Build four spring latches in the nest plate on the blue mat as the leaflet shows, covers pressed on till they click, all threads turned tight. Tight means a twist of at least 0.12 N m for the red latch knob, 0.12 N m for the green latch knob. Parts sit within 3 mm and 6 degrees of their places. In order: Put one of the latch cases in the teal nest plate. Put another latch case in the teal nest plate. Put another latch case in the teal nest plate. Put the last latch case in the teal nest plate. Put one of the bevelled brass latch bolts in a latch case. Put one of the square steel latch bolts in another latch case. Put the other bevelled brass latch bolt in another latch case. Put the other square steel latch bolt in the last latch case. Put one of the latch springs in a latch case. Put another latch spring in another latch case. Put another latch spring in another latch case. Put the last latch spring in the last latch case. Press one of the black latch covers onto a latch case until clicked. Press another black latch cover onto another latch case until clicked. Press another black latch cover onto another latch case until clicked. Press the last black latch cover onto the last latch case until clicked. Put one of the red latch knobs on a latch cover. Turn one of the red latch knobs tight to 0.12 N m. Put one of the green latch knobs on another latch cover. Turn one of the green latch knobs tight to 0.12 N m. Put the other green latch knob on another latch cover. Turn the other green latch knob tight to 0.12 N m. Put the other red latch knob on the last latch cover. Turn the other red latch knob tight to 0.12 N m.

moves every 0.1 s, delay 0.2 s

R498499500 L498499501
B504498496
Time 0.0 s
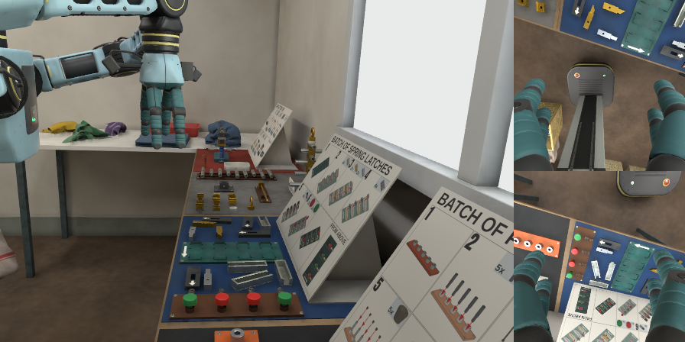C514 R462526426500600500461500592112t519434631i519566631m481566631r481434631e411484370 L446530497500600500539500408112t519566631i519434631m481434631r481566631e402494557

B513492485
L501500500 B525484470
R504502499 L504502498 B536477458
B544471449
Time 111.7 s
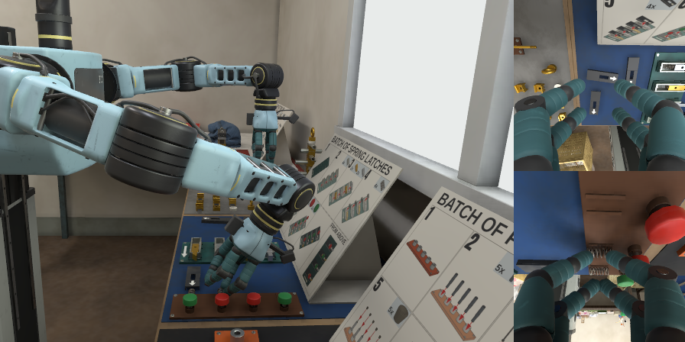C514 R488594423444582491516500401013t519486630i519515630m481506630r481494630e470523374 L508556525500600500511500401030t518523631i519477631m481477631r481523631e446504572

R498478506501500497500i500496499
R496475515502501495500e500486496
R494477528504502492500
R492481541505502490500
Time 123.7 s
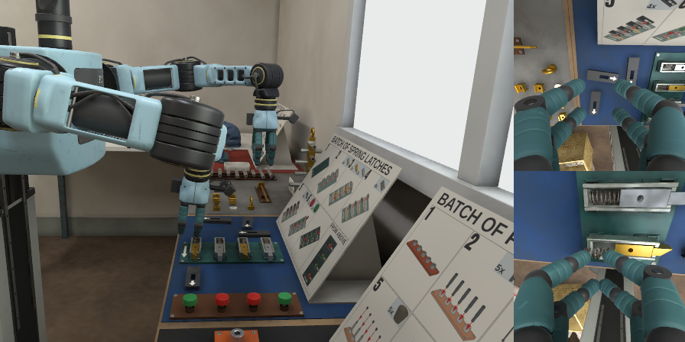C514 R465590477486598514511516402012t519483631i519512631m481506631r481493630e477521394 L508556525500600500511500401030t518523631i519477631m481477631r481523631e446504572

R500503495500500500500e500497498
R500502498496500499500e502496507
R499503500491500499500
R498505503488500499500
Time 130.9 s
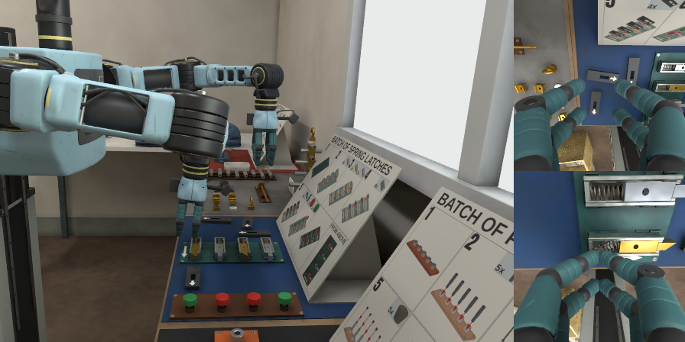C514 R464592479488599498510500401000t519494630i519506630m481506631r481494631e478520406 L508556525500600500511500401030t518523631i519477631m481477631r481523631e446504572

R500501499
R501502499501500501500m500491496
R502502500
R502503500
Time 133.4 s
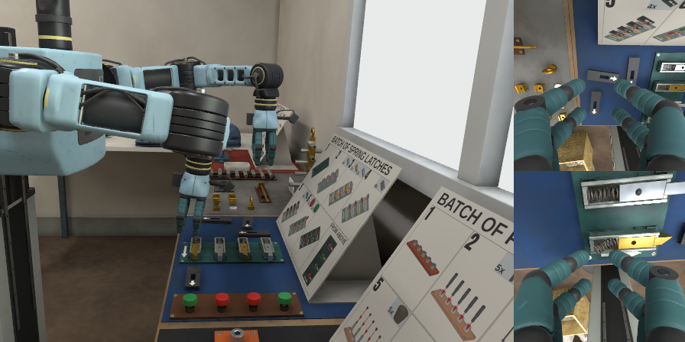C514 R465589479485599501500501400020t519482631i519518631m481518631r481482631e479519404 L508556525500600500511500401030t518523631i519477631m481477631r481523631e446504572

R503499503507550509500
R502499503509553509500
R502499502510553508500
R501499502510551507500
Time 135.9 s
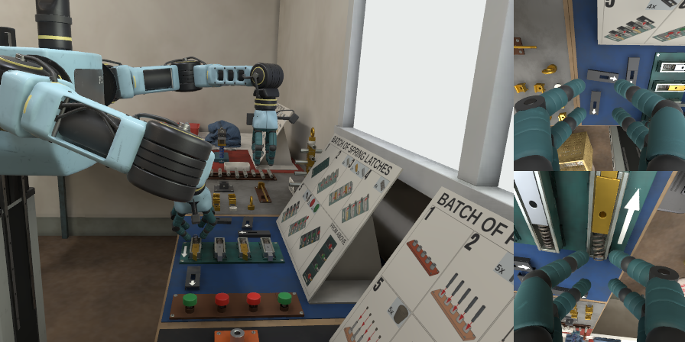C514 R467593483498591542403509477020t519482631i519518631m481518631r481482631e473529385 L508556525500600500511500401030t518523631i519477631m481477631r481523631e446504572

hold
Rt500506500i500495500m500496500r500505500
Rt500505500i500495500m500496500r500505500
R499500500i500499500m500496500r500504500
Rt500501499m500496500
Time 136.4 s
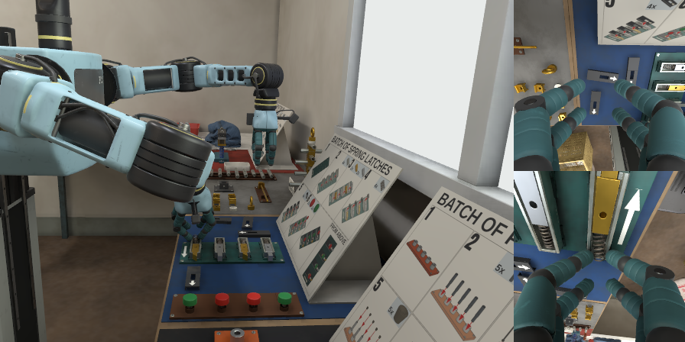C514 R467593483498591542403509477012t519486631i519514631m481515631r481486631e473529385 L508556525500600500511500401030t518523631i519477631m481477631r481523631e446504572

Rt500505498i500495498m500497499r500503498
Rt500508497i500489496m500493497r500507497
Rt500509497i500487495m500492496r500510496
Rt500509496
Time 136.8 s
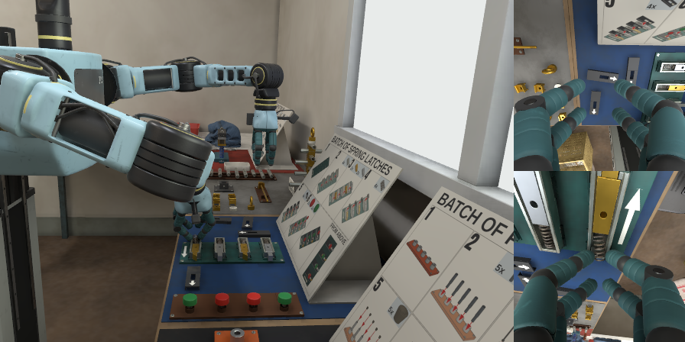C514 R467593483498591542403509477010t519487632i519514631m481511631r481490631e473529385 L508556525500600500511500401030t518523631i519477631m481477631r481523631e446504572

Rr500505497
Ri500490496
hold
hold
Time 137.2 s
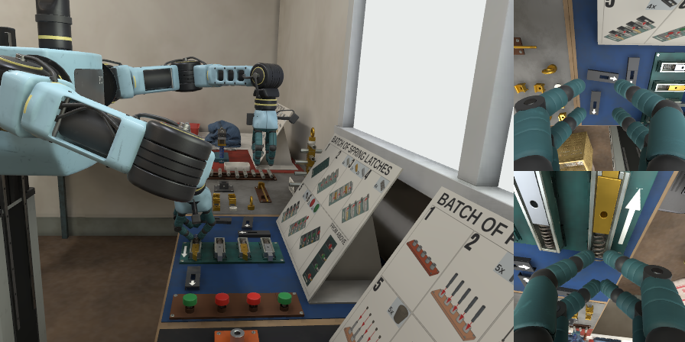C514 R467593483498591542403509477007t519488631i519512631m481507629r481495629e473529385 L508556525500600500511500401030t518523631i519477631m481477631r481523631e446504572

R499499499
R499498499
R499497498
R499496498t500508497i500492497m500497499r500503499
R499494498t500505498i500495498m500501500r500500501
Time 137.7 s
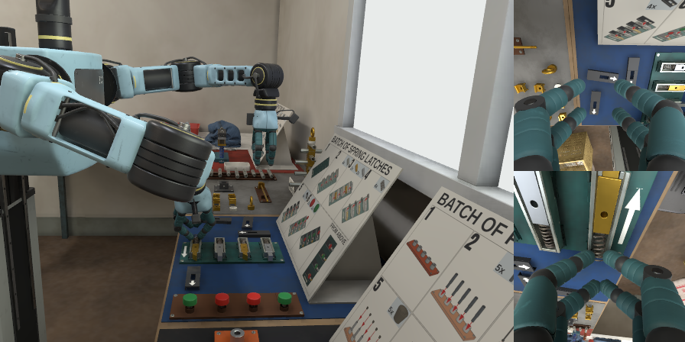C514 R467593483498591542403509477007t519488631i519512631m481507629r481494628e473529385 L508556525500600500511500401030t518523631i519477631m481477631r481523631e446504572

R499492498t500504499i500496499m500502501r500499501
R499490498
R499489498i500495498
R499489498i500494498
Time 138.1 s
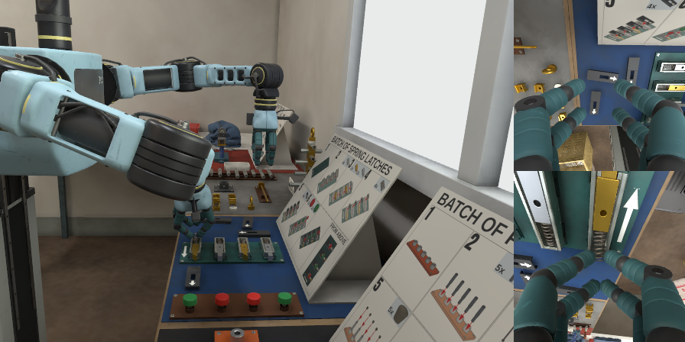C514 R467591482498591542403509477008t519489631i519513631m481508629r481494629e473528384 L508556525500600500511500401030t518523631i519477631m481477631r481523631e446504572

R499492499
hold
hold
hold
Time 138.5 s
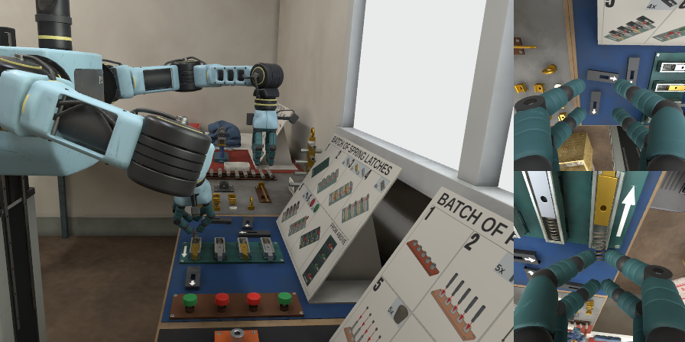C514 R467588482498591542403509477008t519489631i519513631m481509630r481493629e473527383 L508556525500600500511500401030t518523631i519477631m481477631r481523631e446504572

hold
R501497495498501500500
R504495489496501499500
R508493480493502499500
R512493471491503500500
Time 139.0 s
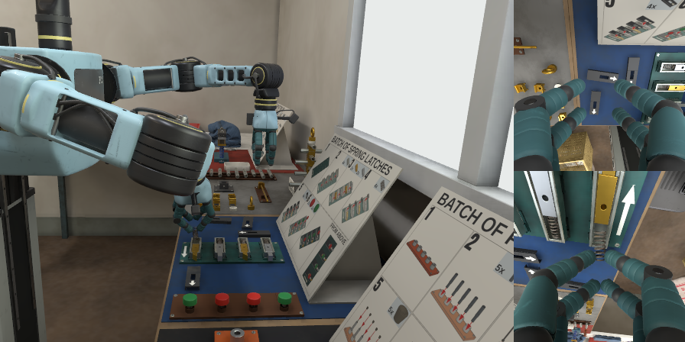C514 R467587482498591542403509477008t519489631i519513631m481509630r481493629e473526383 L508556525500600500511500401030t518523631i519477631m481477631r481523631e446504572

R516493461489504500500
R520492452488504500500i500492497m500499499r500501499e492481475
R523493445487504500500t500505499i500491497m500498499r500502499
R525496439487504501500t500506498i500490496m500497498r500503498
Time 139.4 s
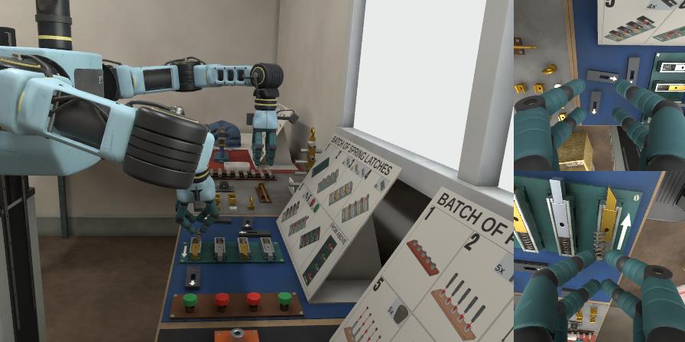C514 R471585473500594533402507480008t519489631i519513631m481509630r481493629e472523379 L508556525500600500511500401030t518523631i519477631m481477631r481523631e446504572

R527501436486504501500i500489495m500496498r500504498
R527506435486504501500t500507497i500489495m500495498r500505498
R526510438487504501500i500488495m500495498
R523512444488504501500t500505498m500494498r500506498
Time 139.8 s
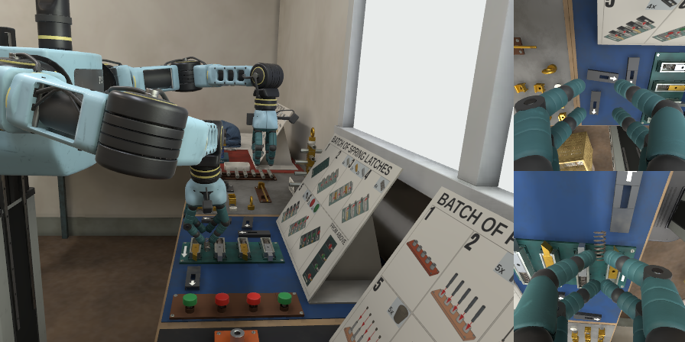C514 R478584457501598522402504483007t519489631i519512631m481508629r481494629e468518369 L508556525500600500511500401030t518523631i519477631m481477631r481523631e446504572

R518516455489503501500
R512516468492502500500t500498501i500504502m500503502r500497502
R506512483t500501500i500499500m500498500r500502500
R502506492497501500500t500497501i500503502m500502502r500496502
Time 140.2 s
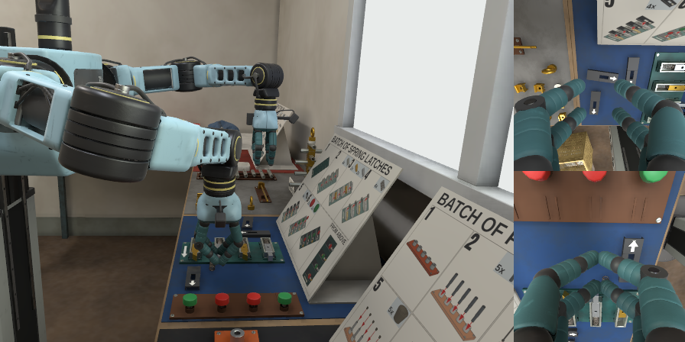C514 R487588436500600507401501487000t519494630i519506628m481507629r481495629e462517361 L508556525500600500511500401030t518523631i519477631m481477631r481523631e446504572

Rt500498501i500502502
hold
hold
R498496502502492500500t500491500i500509500m500508500r500490500
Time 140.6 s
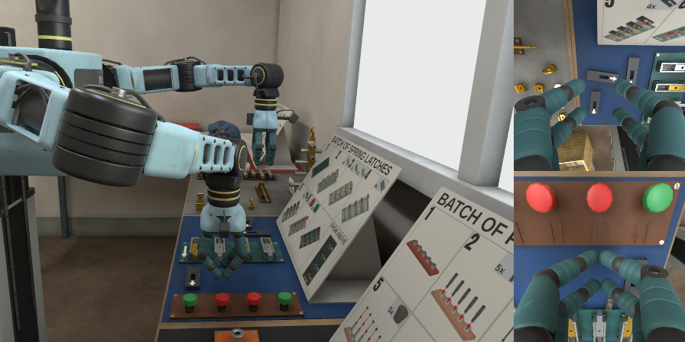C514 R488591431499600503401500488000t519492630i519508630m481509630r481493630e461517360 L508556525500600500511500401030t518523631i519477631m481477631r481523631e446504572

R496493505503483501500m500508500
R493492512505471501500r500492500
R490492519506461502500m500504500
R487493527508452504500
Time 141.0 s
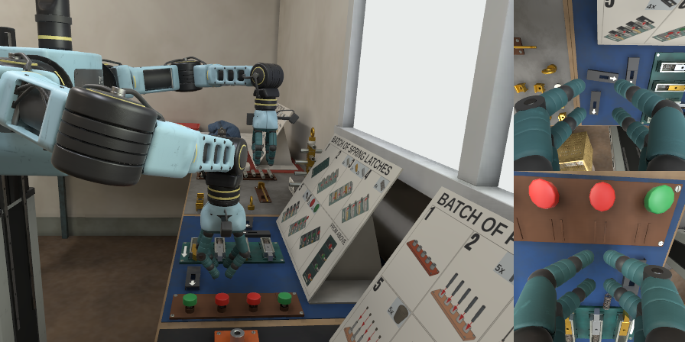C514 R488590432499600504402500481013t519485631i519514631m481514631r481486631e461517360 L508556525500600500511500401030t518523631i519477631m481477631r481523631e446504572

R484495533508446506500
R483498537508443508500
R482501538507443508500e523506537
R484503534506445509500e522505539
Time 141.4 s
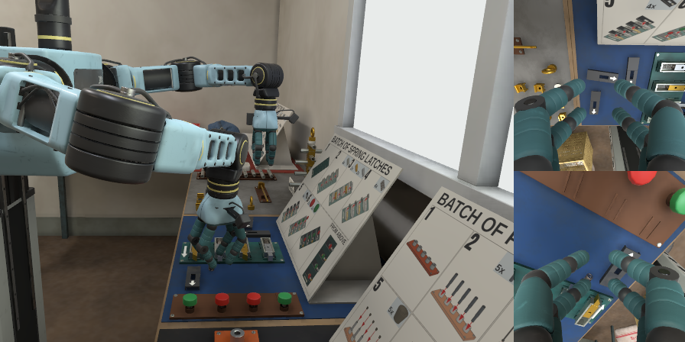C514 R485588438493599509418499443020t519482631i519518631m481518631r481482631e464518364 L508556525500600500511500401030t518523631i519477631m481477631r481523631e446504572

R486505529504449509500
R490506521503457508500
R493506514502467506500
R495504507501480503500
